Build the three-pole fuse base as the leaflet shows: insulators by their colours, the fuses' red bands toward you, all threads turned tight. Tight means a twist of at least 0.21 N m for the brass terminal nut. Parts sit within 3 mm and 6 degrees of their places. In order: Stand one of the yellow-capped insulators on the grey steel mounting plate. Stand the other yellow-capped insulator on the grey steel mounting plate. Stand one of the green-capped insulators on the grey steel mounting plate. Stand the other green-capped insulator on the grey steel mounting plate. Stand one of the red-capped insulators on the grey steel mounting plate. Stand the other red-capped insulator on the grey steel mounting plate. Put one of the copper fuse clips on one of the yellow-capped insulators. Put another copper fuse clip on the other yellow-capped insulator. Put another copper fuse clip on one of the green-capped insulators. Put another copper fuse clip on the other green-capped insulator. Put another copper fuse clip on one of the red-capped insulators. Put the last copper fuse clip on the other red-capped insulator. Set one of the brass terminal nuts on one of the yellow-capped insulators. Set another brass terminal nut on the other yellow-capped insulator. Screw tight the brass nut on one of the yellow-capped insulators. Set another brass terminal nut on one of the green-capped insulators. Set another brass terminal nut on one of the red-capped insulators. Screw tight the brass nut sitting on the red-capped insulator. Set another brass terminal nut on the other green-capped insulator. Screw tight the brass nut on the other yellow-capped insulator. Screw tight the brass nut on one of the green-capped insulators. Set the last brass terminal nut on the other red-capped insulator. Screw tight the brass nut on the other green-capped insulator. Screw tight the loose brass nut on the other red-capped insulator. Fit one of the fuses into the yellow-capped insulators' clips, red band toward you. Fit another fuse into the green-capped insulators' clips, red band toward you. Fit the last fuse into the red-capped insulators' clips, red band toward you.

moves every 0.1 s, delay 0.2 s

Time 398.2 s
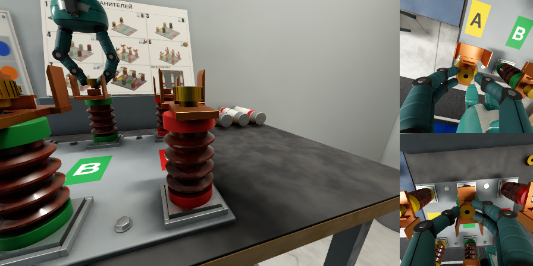C517 R445496337500600500596500529017t500482645i512516646m488517646e516450320 L430495267500600500587500550028t500523646i512479647m488478647e378437214

hold
R500500501 L500498501500475500500e501495498
R500496501 L499497502500450499500
R501497502 L499498502500441500500
R500499502 L500500500500441500500e503492498
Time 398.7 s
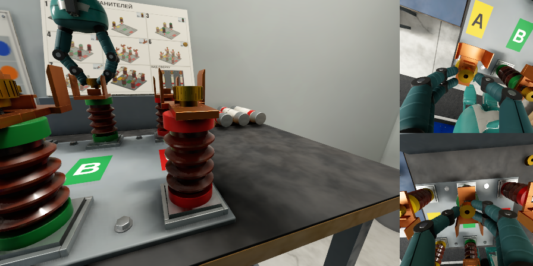C517 R445496337500600500596500529017t500482645i512516646m488517646e516450320 L430495268500600500579500562028t500523646i512478647m488478647e378436214

R500503501 L500500500500441500500
R500506500 L499500500500445500500
L499500500500465500500
L500500500
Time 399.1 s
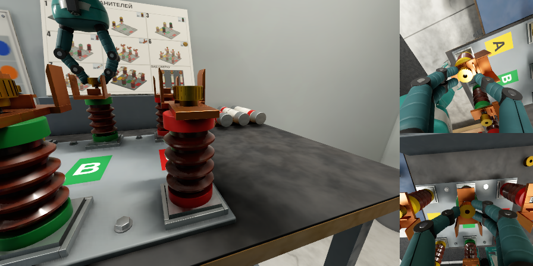C517 R445496337500600500596500529017t500482645i512516646m488517647e516450320 L430495268500600501502499600028t500523646i512478647m488478647e379433212

hold
hold
R500503500 L500500500499475500500
R500506500t500507498i500495498m500494498 L499500500499450501500e503492499
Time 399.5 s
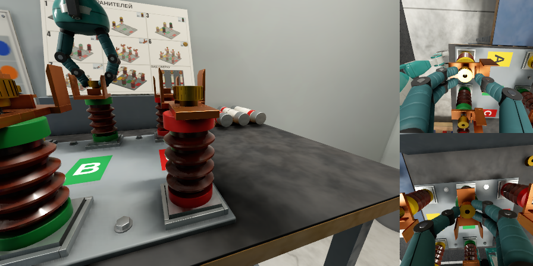C517 R445497337500600500596500529017t500482645i512516646m488517647e517450320 L430495268500600501471499596028t500523646i512478647m488478647e379433212

Rt500502499i500498499m500498499 L499500500500442501500
Rt500499500i500501500m500501500 L500500499500441501500
Rt500498500i500502500m500502500 L500502499500442500500
R500499501t500497500i500504500m500504500 L500503500500441500500t500496500i500504500m500505500e503494499
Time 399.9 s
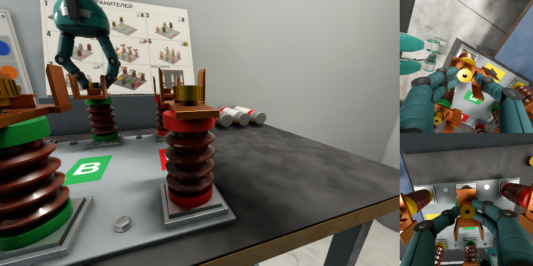C517 R445498337500600500596500529018t500482645i512517646m488517647e517451320 L429494268500600500423500564028t500523646i512478647m488478647e380431212

R500494500500496499500t500496500i500504500 L500503500500441501500t500495500i500505500
R500487500500489500500m500503500 L500502500500446501500t500495500i500505500m500505500
R500483499500473500500t500499500i500502500 L500501499500467500500t500496500i500505500m500504500
R500483500500457500500t500499500i500502500m500502500 L500500499500495500500t500496498i500502499m500502499
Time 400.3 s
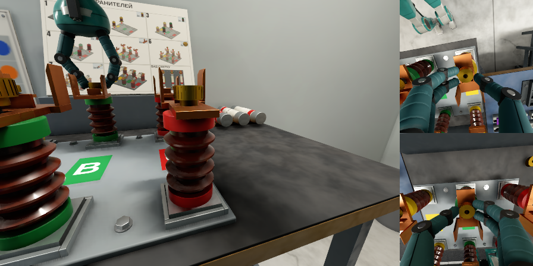C517 R445497337500600500595500531025t500478645i512520647m488521647e516450320 L429495268499600500402500481023t500521646i512480647m488481647e381428212

R500484500499448499500t500499500i500502500 L500500500500525500500t500493497i500504498m500505498e500500500
R500484500499444499500 L500500501500548499500t500492497
R500487499500444500500t500499500 L500500501500558499500i500506498m500505498
R501492499500445500500 L500500500500559500500m500504499e498504501
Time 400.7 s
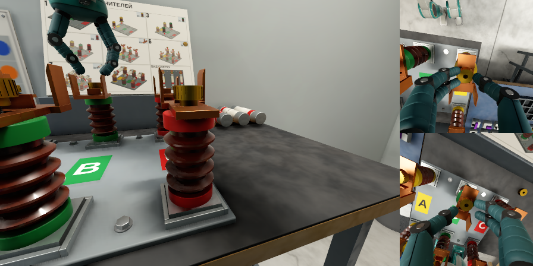C517 R445490337500600500563500577029t500477645i512522647m488523647e515447318 L429496267499600500405499469020t500519645i512481647m488483647e381428211

R501502499500445500500 L500500500500559500500i500507498
R501512498500448499500 L500500500500559499500
R500515498500459499500 L500500500500560499500
R500511499499472500500 L500500500500556500500e499503501
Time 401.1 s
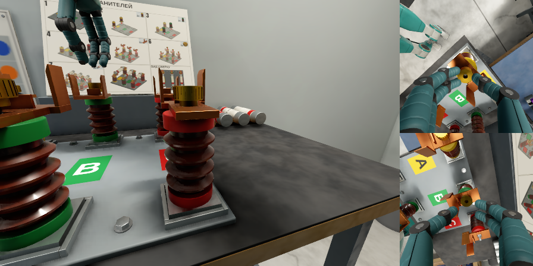C517 R445487337500600500485500599030t500476645i512523647m488523647e515446318 L429496268500600500415499553019t500518645i512481646m488484646e380431212

R500506500499486500500 L500500500500535500500
R500503500500496500500 Lt500493498i500508498m500505499
hold
R500500500
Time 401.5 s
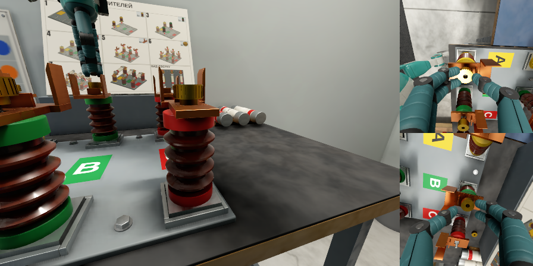C517 R445492336500600500444500583030t500476645i512523647m488523647e516449319 L430495268500600500474500597019t500518645i512481646m488484646e379432213

L500500500500504500500t500492497i500509497m500506498
R500505500 L500500501500525500500
R500509501t500504500i500496500m500496500 L500500501500547500500
R499511501t500505500i500495500m500495500 L500500500500557499500e498505501
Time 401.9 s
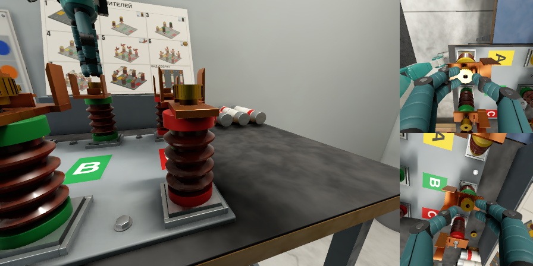C517 R445492336500600500443500582030t500476645i512523647m488523647e516449319 L430495268500600500477500597018t500518645i512481647m488484647e379432213

R499510501i500495500m500495500 L500501500500559499500t500491497i500509497
R499507500500502500500t500505500i500495500m500495500 L500501500500559499500
R500504500500508500500t500501500i500499500m500499500 L500500499500555500500t500493498i500507498m500505499e499503501
R499501500500527500500t500505499i500497499m500496499 L500500500500532500500t500498499i500502499m500501499
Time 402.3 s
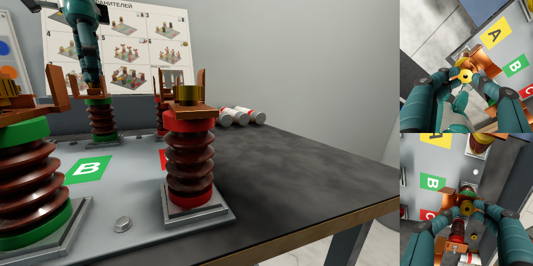C517 R445496337500600500444500583022t500480645i512519647m488519647e516451320 L430496268501600500552500585018t500518645i512481646m488484646e378435213

R499501500500547500500t500508497i500495498m500493497 L500499501500506500500t500501500i500499500m500499500
R499500499500557500500t500509497i500494498m500492497 L499497501500475500500t500502500i500498500m500497500
R499500500500559501500t500510496i500493498m500491497 L499496501500452500500t500503500i500497500m500497500
R499500500500559501500t500509497 L500497500500442501500t500503500i500497500m500497500e502492497
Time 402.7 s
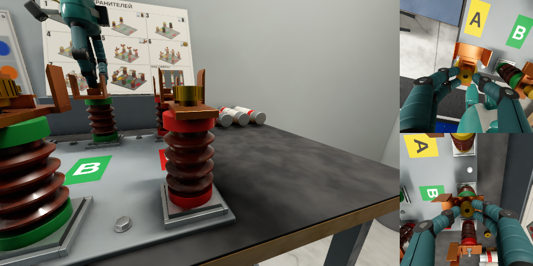C517 R445497337500600500480500598019t500482645i512517646m488519647e516451320 L430496268500600500586500551020t500519645i512481647m488483646e378436214

R500500500500559500500 L500499500500441501500
R500500500500559500500 L499500500500441501500m500497500
R499500500501555500500t500506498i500495499m500493498 L499500500500441500500e502494497
R499499500501533500500t500502499i500498499m500498499 L500500500500441500500t500501500
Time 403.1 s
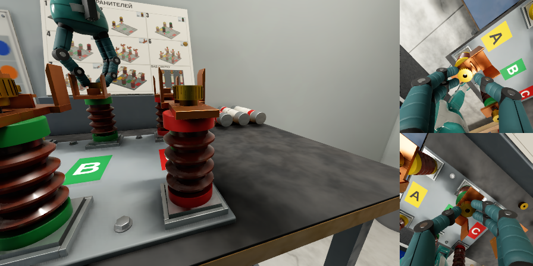C517 R445497337500600499563501578017t500483645i512516646m488518646e516451320 L430494268500600500524500597026t500522646i512478647m488480647e379433213

R500498499500509500500t500499500i500501500m500501500 L500500499500441501500
Rt500498500i500502500m500502500 L499500499500441501500
Rt500497500i500503500m500503500 L499500500500445501500e503493499
R500499500t500497500i500503500m500503500 L500500500500466500500
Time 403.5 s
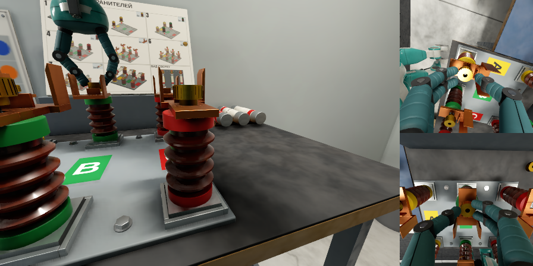C517 R445497337500600500593500537019t500482645i512517646m488519647e516450320 L429494268500600500440500580029t500523646i512477647m488478647e380431212

Rm500502500 L500500500500488500500
L500501499500498500500
hold
L500500500
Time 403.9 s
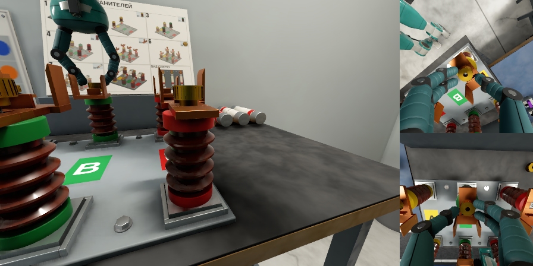C517 R445496337500600500593500538025t500479645i512520646m488522647e516450320 L429494268500600500408500538029t500524646i512477647m488477647e380430212

R500500500500496500500 L500500500500496500500
R500499501500480500500 L500501500500475500500
R500498501500463500500t500499500i500501500 L500503499500453500500t500496500i500504500m500504500
R501498500500455500500 L500503499500443501500t500495500i500505500m500505500e503493499
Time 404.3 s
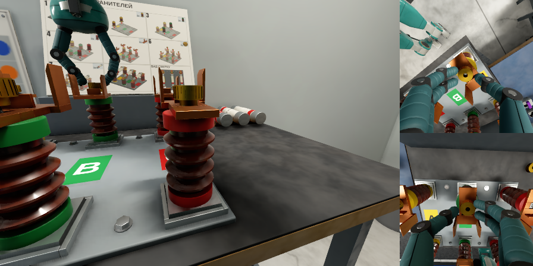C517 R445496337500600500592500540026t500478645i512521646m488522647e516450320 L429495268500600500407500536029t500524646i512477647m488477647e380430212

R501499500500453500500 L500502500500446501500t500495500i500505500m500505500
R501500500500452500500t500499500i500501500 L500501500500468500500t500495500i500505500m500505500
R500500500499452500500 L500501500500495500500t500497499i500502499m500502499
R500500500499453499500 L500500500500525500500t500493497i500504498m500504498
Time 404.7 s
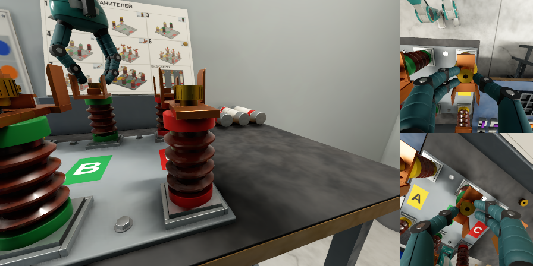C517 R445496337500600500551500586027t500477645i512522647m488522647e516450320 L429496267499600500407499462021t500520646i512481647m488481647e381428211

R501501500500453499500t500504500i500496500m500495500 L500500501500548499500t500492497i500506498m500504498
R501503501500453500500i500495500 L500500501500557499500t500494498i500504499m500503499e498504500
R500504501500456500500t500504500i500495500m500495500 L500500501500559500500t500493498i500505499m500504499
R500503500500474500500t500504500i500495500m500495500 L501500501500560500500t500494498
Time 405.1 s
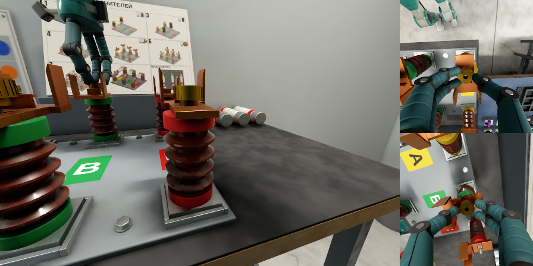C517 R445496337500600499482501598027t500477645i512522647m488522647e516451320 L429496267500600500401500490018t500518645i512482646m488483646e381429212

R500501500500498500500t500502499i500499499m500498499 L501500501500559499500e498504501
R500501500500526500500t500506498i500497498m500496498 L500500501500559499500
R500501500500548500500t500507497i500497498m500495497 L500500500500560500500
R499501500500557501500t500508497i500495499m500494498 L500500500500560500500
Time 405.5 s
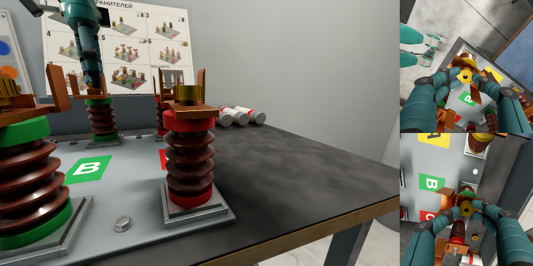C517 R445497337500600500447500585020t500480646i512517647m488518647e516451320 L429496268500600500429500571018t500518645i512482647m488483646e380431212

R499501500500559501500 L501500500500559499500e499503501
R499501501500560500500t500506498i500496499m500496499 L500500500500559499500
R499500501501560500500m500495499 L500500500500560500500
R499501500501559500500t500508498i500495499m500494499 L500500500500559500500
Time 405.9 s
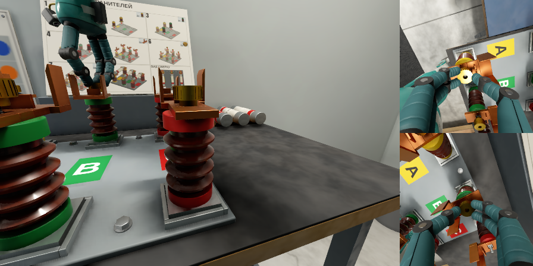C517 R445497337499600499523501597017t500482645i512516646m488517646e517451320 L430496268500600500511500599018t500518645i512482647m488483646e379434213

R499501501500555501500t500506499i500496499m500495499 L500500500500555499500t500495499i500504499m500503499e499504501
R499500501500533500500t500502500i500499500m500498500 L500499500500533499500t500498500i500501500m500501500
R500500500500505500500t500498500i500501500m500500499 L500498501500505500500t500501500i500499500m500499500
R500498500500475500500t500497500i500502500m500502500 L499497501500475500500t500502500i500498500m500498500
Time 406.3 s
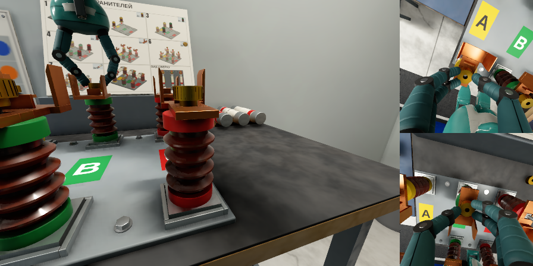C517 R445497337499600500589501546017t500482645i512516646m488517647e517451320 L430496268500600500583500556018t500518645i512482647m488483646e378436214

R500497500500452500500t500496499i500503499m500503499 L499496501500452500500t500503500i500496500m500497500
R500497500500443500500i500502500 L499497500500442501500t500503500m500497500e502492497
R500499499500441499500t500499500i500503500m500503500 L500499500500441501500t500503500
R501500500500440499500t500499501i500503501 L500500500500441501500m500498500
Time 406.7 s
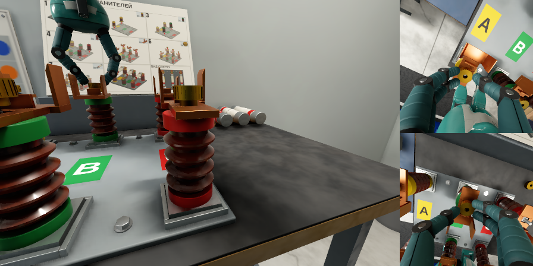C517 R445496337499600500573501569022t500480645i512518646m488519646e517450320 L430495268501600500564499577022t500520646i512480647m488481647e378435213

R501501500499440499500t500502501i500497501m500497501 L499501500500440500500e503494498
R501502500499441500500t500503501 L499500500500441500500t500501500m500499500
R500504500499445500500t500504500i500495500m500496500 L500500500500441501500
R500503501500468500500t500505500i500496500m500496500 L500500500500441501500e503493499
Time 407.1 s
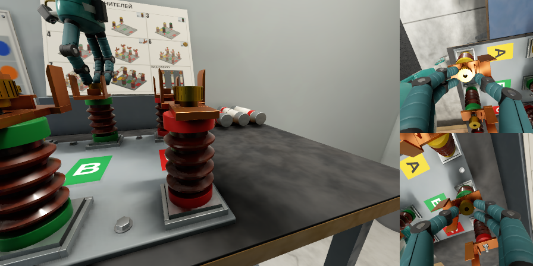C517 R445496337500600500493500600026t500478645i512521647m488521646e516451320 L430495268500600500480500598028t500523646i512478647m488478647e379432212

R500502500500495500500t500503499i500497499m500497499 L500500499500441500500
R500501500500525500500t500507497i500495498m500495498 L499501499500440500500
R499501500500548500500t500510496i500493497m500492497 L499504499500440501500t500495500i500505500m500504500e502495499
R499501500501558500500t500508497i500494498m500494498 L500504500500441501500t500494500i500506500m500505500e503493500
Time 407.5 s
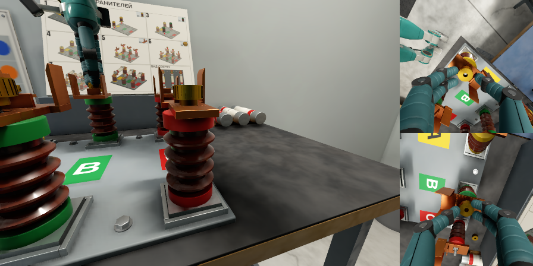C517 R445497337500600499447500585019t500481646i512516647m488518647e516452320 L429494268500600501411500546028t500523646i512478647m488478647e380430212

R499500500501559500500t500506499i500496499m500495499 L501502500500446500500m500505500e503494500
R499500500500559501500 L500501500500468500500t500499500i500501500m500501500
R499501500500560501500t500505498 L500501500500495500500t500495498i500503499m500502499
R499501501501560500500 L500500500500525500500t500492497i500505498m500505498
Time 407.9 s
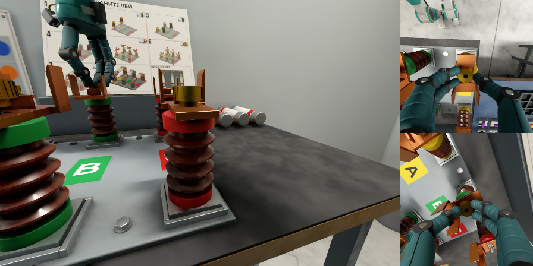C517 R445497337500600500523500597017t500482645i512515646m488517646e516451320 L429496267499600500407499463021t500520646i512482647m488482647e381428211

R499501501501555500500t500504498m500495498 L500500501500548499500t500490496i500507497m500506498
R499500500500533500500t500501500i500499500m500498500 L500500501500558499500t500492497i500506498m500504499e498505501
R500499500500505500500t500499501i500501500m500501500 L500500501500559500500m500504499
R500498500500475500500t500498501i500502500m500502500 L500500501500559500500t500493498
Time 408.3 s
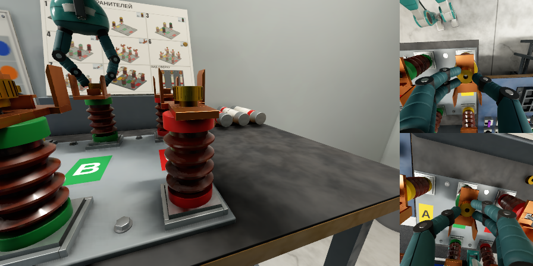C517 R445497337500600500589500545018t500482645i512516647m488518647e516451320 L429496267500600500400500490019t500519645i512483647m488483646e381429212

R500497500500452500500t500497500i500503500m500503500 L500500501500559499500e498505501
R500497500500442500500t500496500i500504500m500504500 L500500501500560499500
R501499500499441500500i500505500 L501500500500559500500t500492497i500506498m500506498
R501500500499441499500 L501500500500559500500t500494498m500505498e498505502
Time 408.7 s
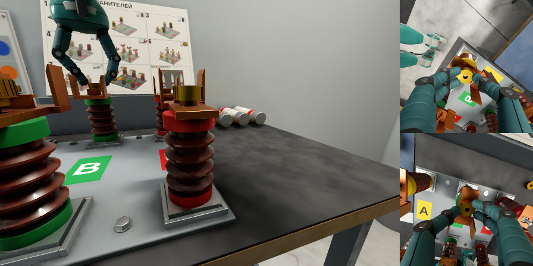C517 R445496337500600500573500569022t500480646i512518647m488520647e516451320 L429496268500600500430500571018t500518645i512483647m488483646e380431212

R501501500500440499500t500505500i500494500m500494500 L500500500500560499500
R500502500500441500500i500494500 L500500500500560499500
R500504500499445500500 L500500500500559500500e499504502
R500504500500467500500t500502499i500498499m500498499 L501500500500559500500
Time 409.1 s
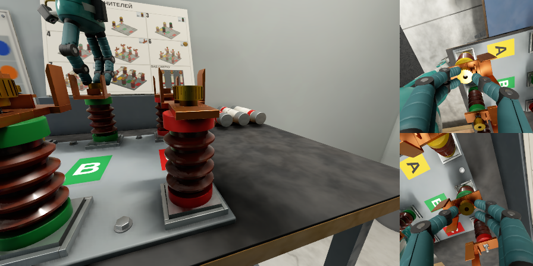C517 R445496337500600500492500600027t500478646i512522647m488522647e516451320 L430496268500600500511500599018t500518645i512483647m488482646e379434213

R500502500500495500500t500505498i500497498m500496498 L500499500500555499500t500495498i500504499m500504499
R500502500500525500500t500507497i500496498m500495498 L500499500500533499500t500498500i500501500m500501500
R500501500500548500500t500508497i500495498m500494498 L500498501500505500500t500501500i500499500m500499500
R499501500500557500500t500508497m500493498 L500497501500475501500t500502500i500498500m500498500e502492498
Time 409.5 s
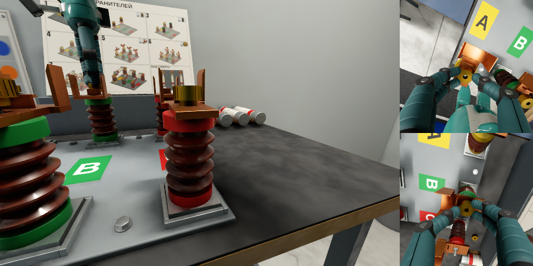C517 R445497337500600500447500585019t500481645i512516646m488518647e516452320 L430496268500600500583500556018t500518645i512483647m488483646e378436214

R499501501500560500500 L499496501500452501500t500503500i500497500m500497500
R499501501501560500500t500507498i500496499m500494498 L499497500500443500500t500504500i500496500m500497500
R499501501501560500500t500508498i500495499m500493498 L499499500500441500500m500498500
R499501500501560501500 L500500500500440500500e502493497
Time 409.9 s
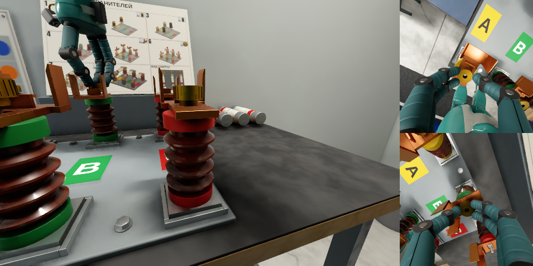C517 R445497337500600499523501597017t500482645i512515646m488517646e516451320 L430495268500600500564500577022t500520646i512481647m488480646e379434213

R499501501500555501500t500507498m500494498 L500500500500440501500m500499500
R500500501500532500500t500502499i500498499m500498499 L499500500500441501500
R500500500500505500500t500499500i500501500m500501500 L499501500500441500500e502495498
R500498500500475500500t500497500i500502500m500502500 L499500500500441500500
